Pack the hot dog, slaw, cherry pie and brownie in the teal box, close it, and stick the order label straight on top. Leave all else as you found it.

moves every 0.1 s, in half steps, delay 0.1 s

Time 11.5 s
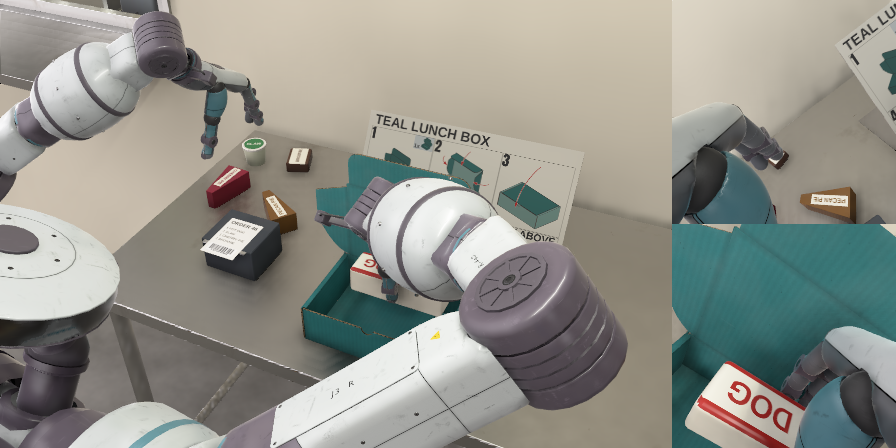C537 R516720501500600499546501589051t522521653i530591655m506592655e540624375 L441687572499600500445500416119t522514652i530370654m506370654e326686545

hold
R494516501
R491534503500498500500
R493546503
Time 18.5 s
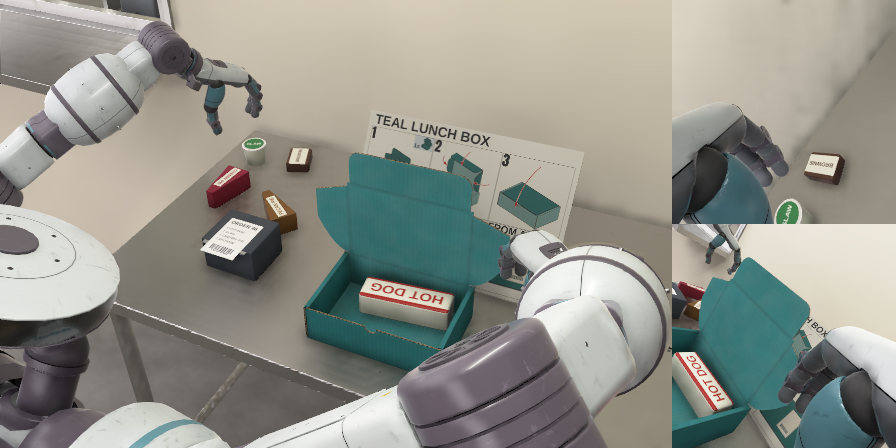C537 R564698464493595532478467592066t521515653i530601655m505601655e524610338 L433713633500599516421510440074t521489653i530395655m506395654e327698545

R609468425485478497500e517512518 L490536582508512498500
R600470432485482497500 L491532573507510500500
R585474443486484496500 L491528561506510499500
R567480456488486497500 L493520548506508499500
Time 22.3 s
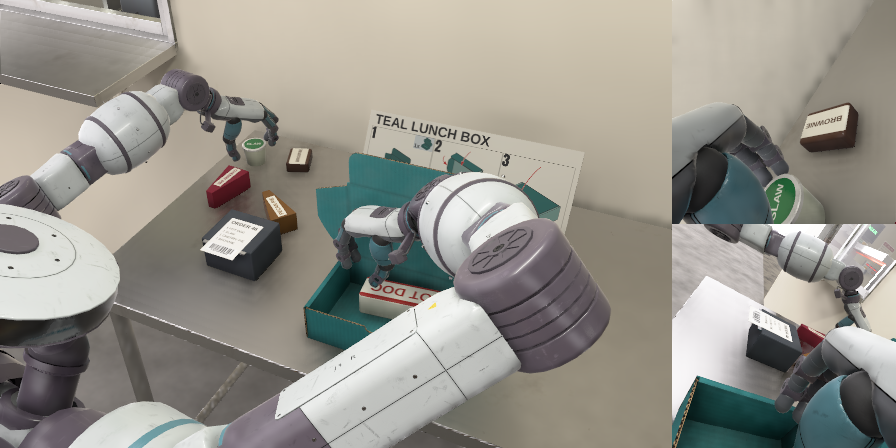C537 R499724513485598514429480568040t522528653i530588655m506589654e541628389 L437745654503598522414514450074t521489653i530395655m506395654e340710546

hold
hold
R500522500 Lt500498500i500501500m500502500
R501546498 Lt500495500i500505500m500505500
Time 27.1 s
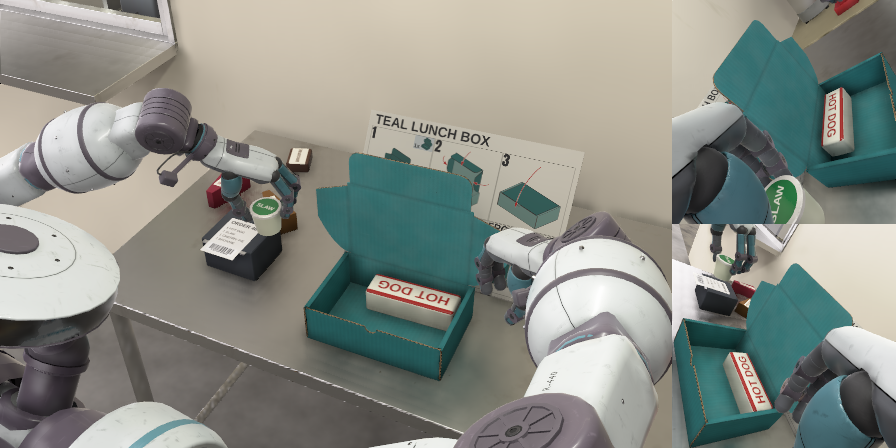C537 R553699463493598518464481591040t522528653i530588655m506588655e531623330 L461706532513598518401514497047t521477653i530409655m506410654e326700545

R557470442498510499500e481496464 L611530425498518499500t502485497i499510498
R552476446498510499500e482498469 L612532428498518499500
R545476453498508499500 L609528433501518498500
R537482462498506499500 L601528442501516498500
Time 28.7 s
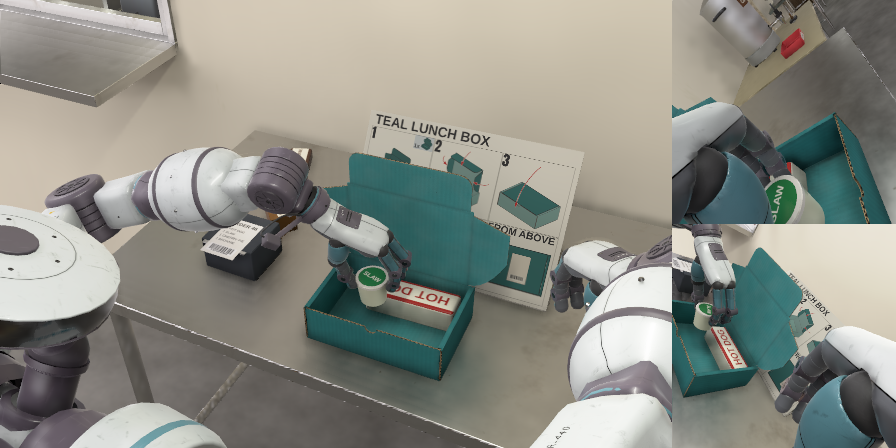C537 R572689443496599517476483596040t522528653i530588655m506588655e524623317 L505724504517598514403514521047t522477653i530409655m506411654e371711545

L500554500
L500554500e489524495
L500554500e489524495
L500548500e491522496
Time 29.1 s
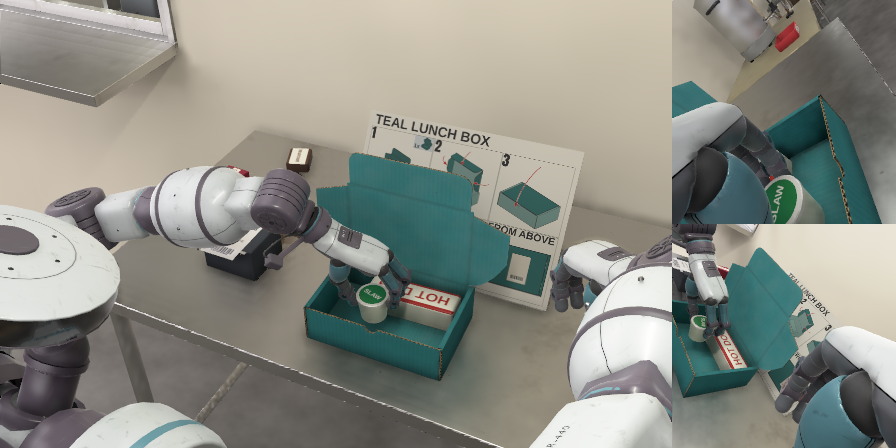C537 R572689443496599517476483596040t522528653i530588655m506588655e524622317 L505737504517598514403514521047t522477653i530409655m506411654e369718544

L500542500
L500522500
hold
hold
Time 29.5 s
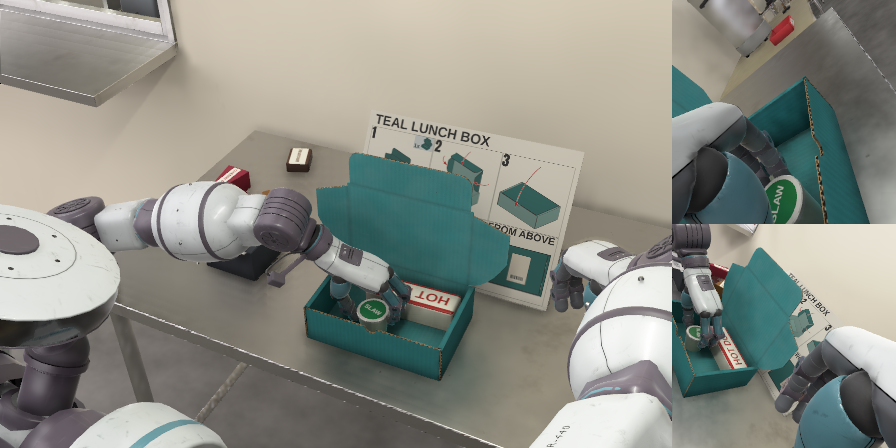C537 R572689443496599517476483596040t522528653i530588655m506588655e524623318 L505744504517598514403514521047t522477653i530409655m506411654e368721543

Lt501489499i499508499m500503500
L500500500t500496500i500503500m500501500
Lt500501500i500499500m500499500
hold
Li500499500m500499500
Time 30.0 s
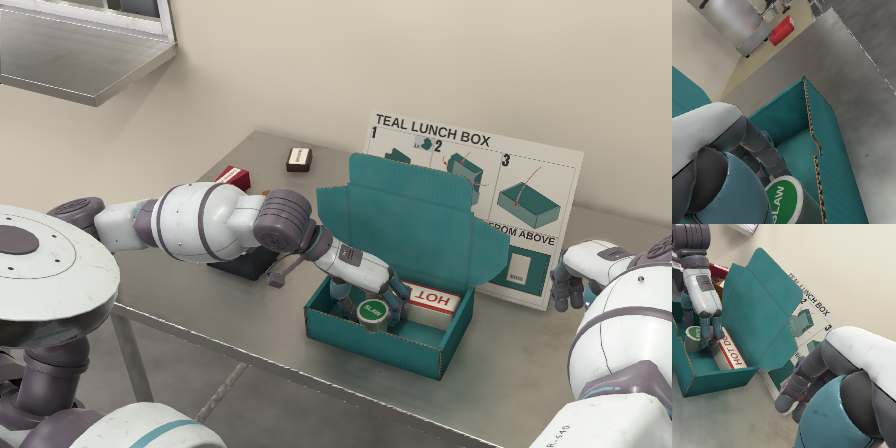C537 R572689443496599517476483596040t522528653i530588655m506588655e524623318 L505744504517598514403514521050t522479653i530408655m506410655e368721543

Lt500501500i500499500m500499500
Lt500503500i500497500m500496500
Lt500506500i500493500m500492500
Lt500504500i500495500
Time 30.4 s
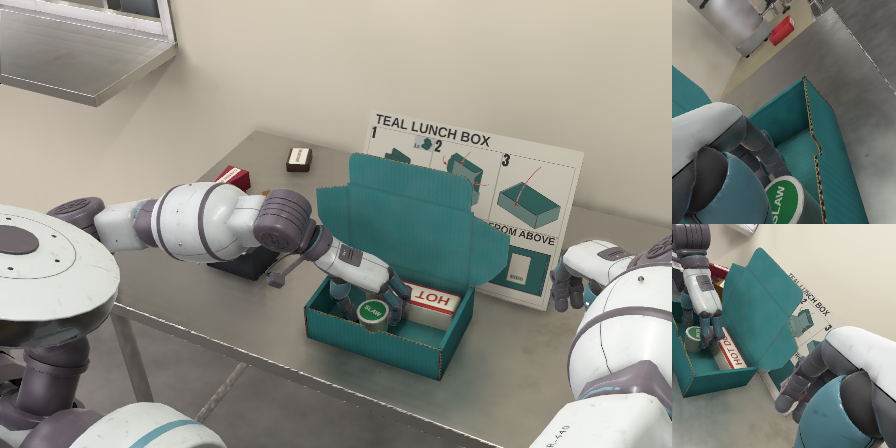C537 R572689443496599517476483596040t522528653i530588655m506588655e524623318 L505744504517598514403514521053t522480653i530406655m506408655e368721543

Lt500501500
L500496500
L500478500
L498454499
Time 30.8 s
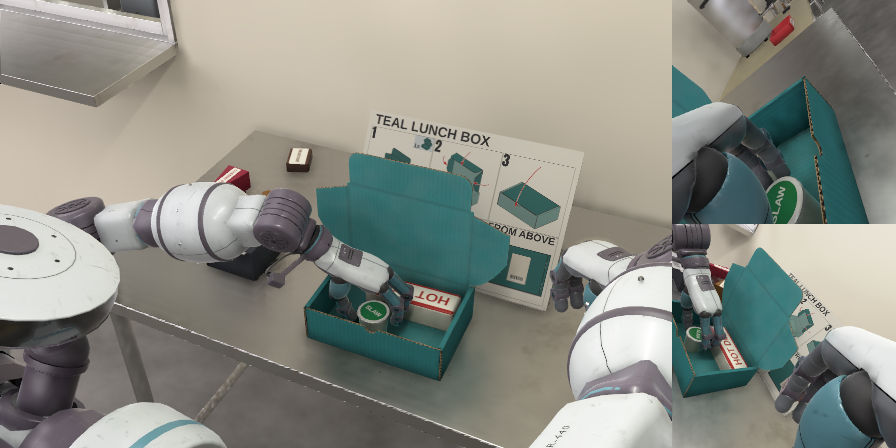C537 R572689443496599517476483596040t522528653i530588655m506588655e524623318 L505743504517598514403514521062t522484653i530401655m506401655e368721543

L498428499
L494416498502496501500
L472432506501476503500
L446458513501456503500e475464510
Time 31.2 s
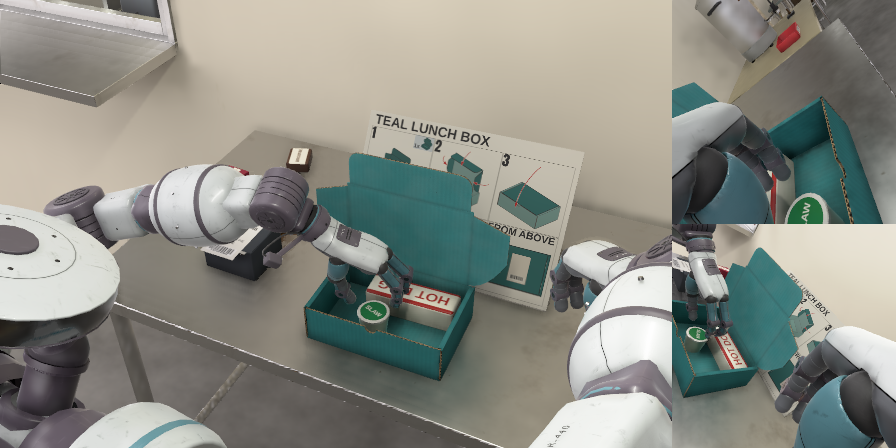C537 R572689443496599517476483596040t522528653i530588655m506588655e524623318 L505731504517597514403514521062t522483653i530401655m506401655e370714544

L429478518499444502500e463472509
L421486518499438502500e467476507
L420490519499436504500
L421488522499434504500
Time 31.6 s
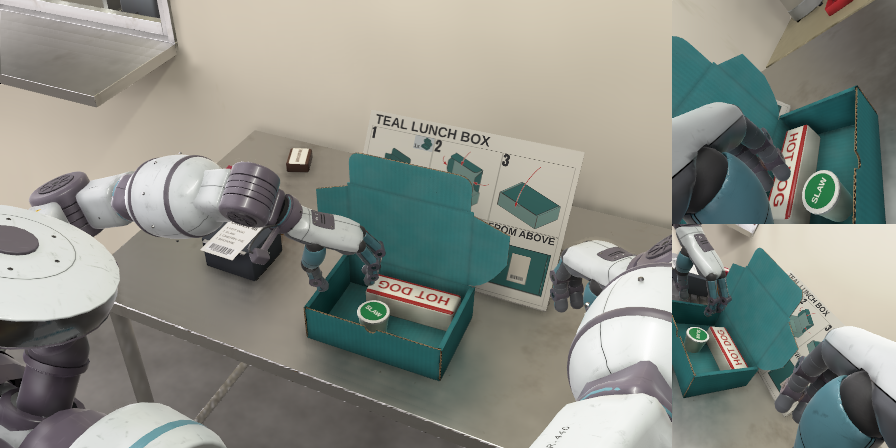C537 R572689443496599517476483595040t522528653i530588655m506588655e524623318 L491724507510598518402513485062t522483653i530401655m506401655e363709546

L422490528499434504500
L422490539499436504500
L422490557499436504500e475454505
L423490574498436506500e454414508
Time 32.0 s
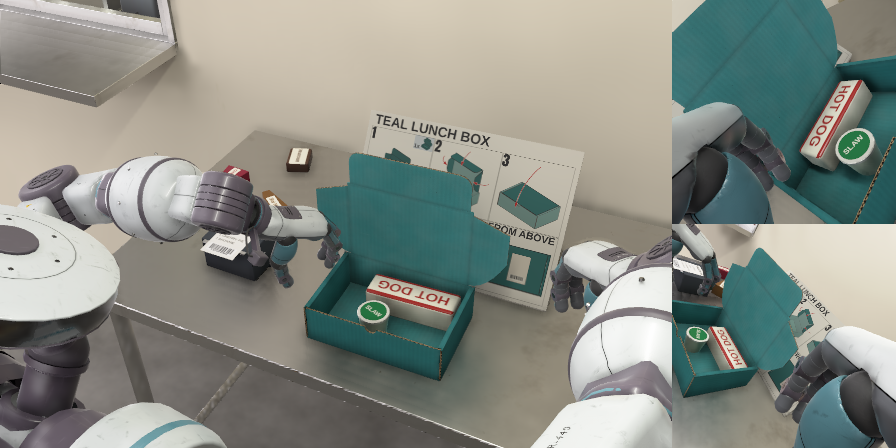C537 R573689443496599517476483595040t522528653i530588655m506588655e524623317 L473721515499598519422511438062t522483653i530401655m506401655e357703547

L427490596498438506500e440384504
L433490616499444504500e427384498
L446494630499452502500e437426494
L454496635499458502500e453474495
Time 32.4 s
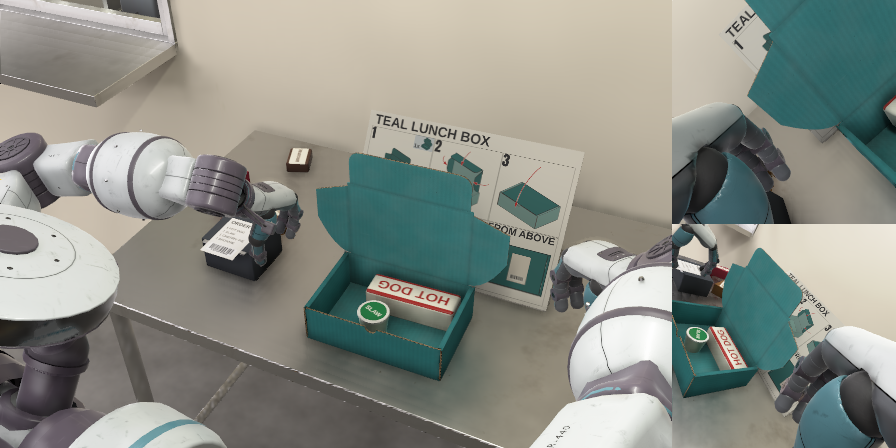C537 R572689443496599517476483595040t522528653i530588655m506588655e524623318 L458719535490598515454509412062t522483653i530401655m506401655e344683547

L458502637499454502500e471498497
L458504637499448502500e481482497
L458508630499442502500e493458496
L457508620499440502500e504434493
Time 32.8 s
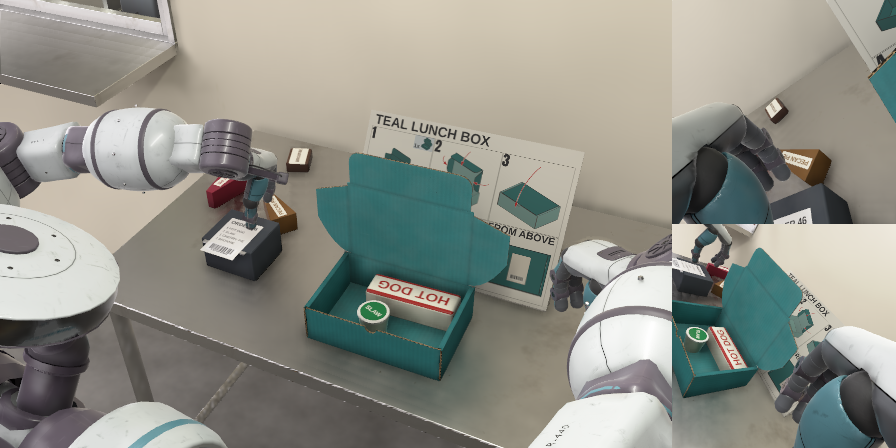C537 R572689443496599517476483596040t522528653i530588655m506588655e524622318 L449720563485599509487507401062t522483653i530401655m506401655e339679547

Re500502500 L458508611500438500500e515424491
L460508605500436500500e528426490
L459510600500436500500e534442491
L459510595500436500500e543452492
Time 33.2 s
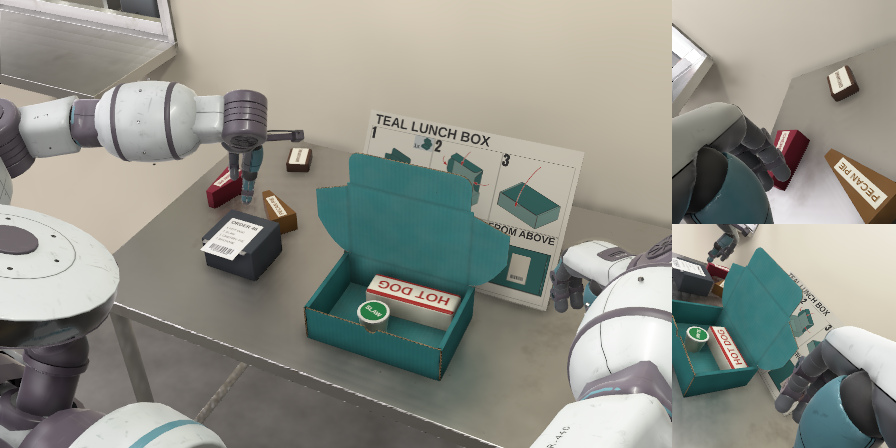C537 R572689443496599517476483596040t522528653i530588655m506588655e524623318 L440722586483599500532505405062t522483653i530401655m506401655e344665545

L461510589500436500500e548462493
L463512581500438500500e554474495
L467510572500446500500e551480495
L472510561500454500500e548486496
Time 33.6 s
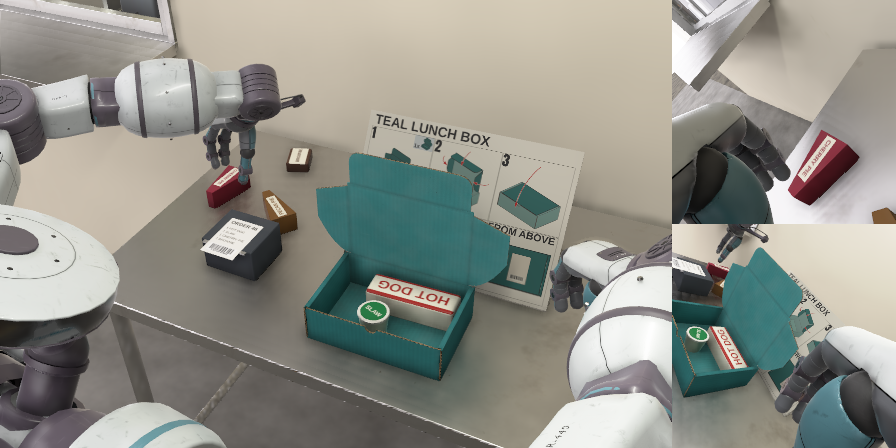C537 R572689443496599517476483596040t522528653i530588655m506588655e524623318 L431724603486599492570504429062t522483653i530401655m506401655e354659544

L478506545502464501500
L485506531502474501500
L492504516
hold
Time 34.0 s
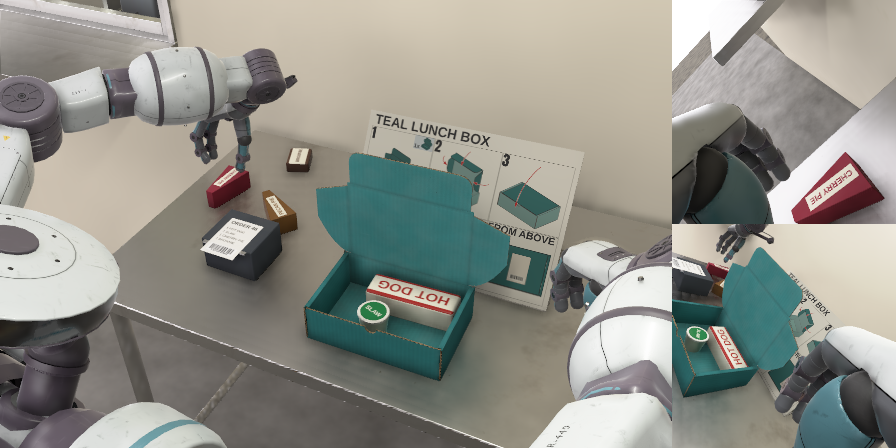C537 R572689443496599517476483596040t522528653i530588655m506588655e524623318 L427725612489599489585503447062t522483653i530401655m506401655e359660544

hold
L501500498500500500500
L502502501i500499500m500499500
L497514512
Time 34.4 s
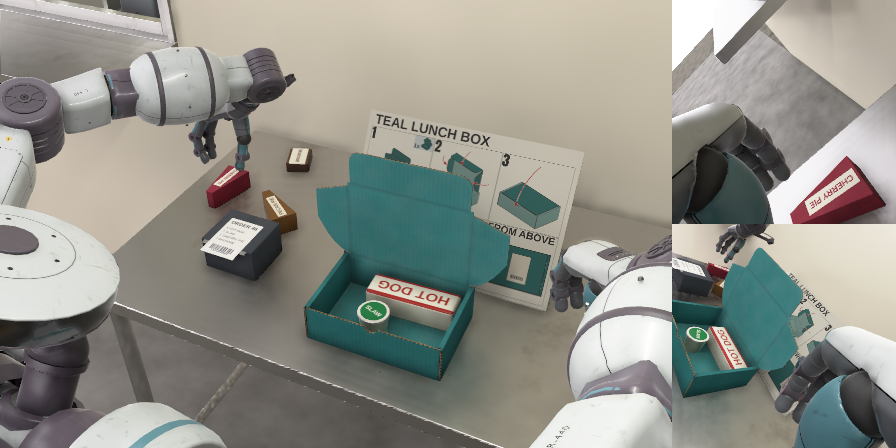C537 R572689443496599517476483596040t522528653i530588655m506588655e524623317 L427725612489599489585504447062t522483653i530401655m506401655e359660544

L494530524
L490550537
L490564541
L491570532e511530505
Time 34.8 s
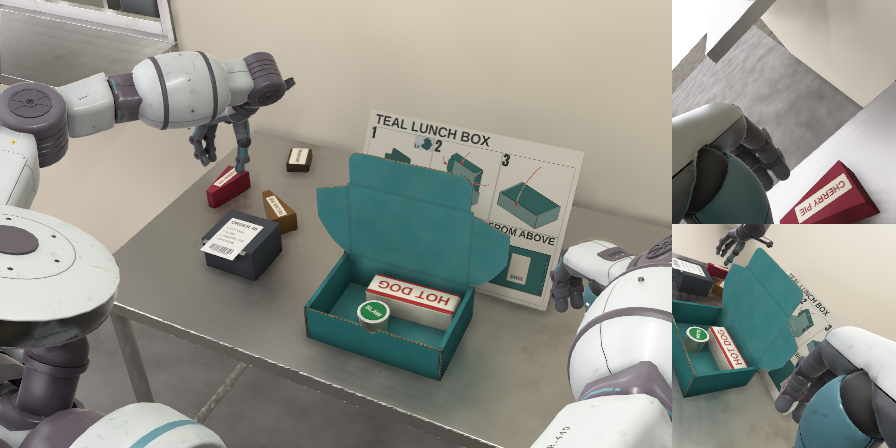C537 R572689443496599517476483596040t522528653i530588655m506588655e524623317 L426730616489599488585503447063t522483653i530401655m506400655e361663544

L495566516
L498554503
L497542501
L499522502
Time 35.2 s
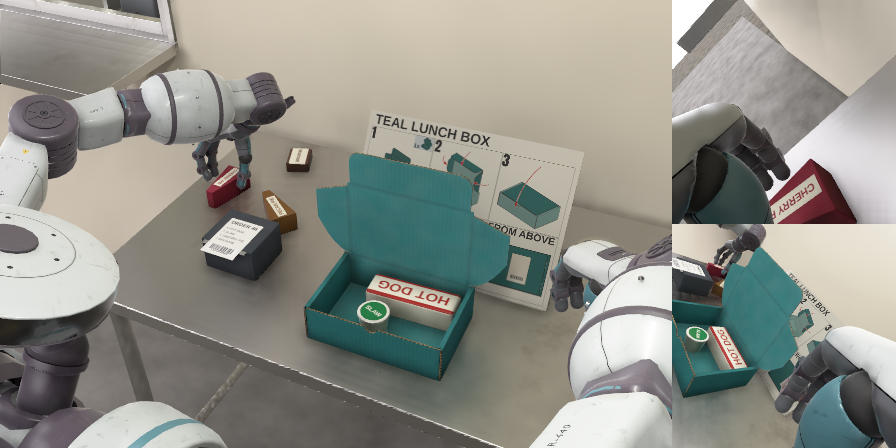C537 R572689443496599517476483596040t522528653i530588655m506588655e524622317 L425745621488599488585504447063t522483653i530401655m506400655e363671546

hold
hold
hold
Lt500496500i500504500m500504500
Lt500495500i500505500m500505500
